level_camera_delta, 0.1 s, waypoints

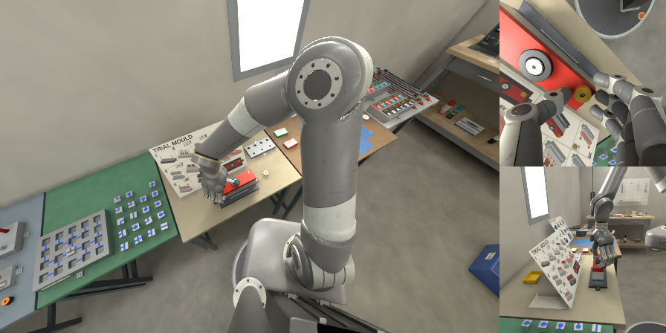R -138 719 308, 0 100 0, -36 0 -93, 37, tips 0 -31 177, 30 25 178, 0 30 179, -30 24 177. Base. Camera 859, 0 85 52, 100 0 0

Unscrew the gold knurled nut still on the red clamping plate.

R500500499500554500503t500499500i500504500m500500499r500504500 B501500500
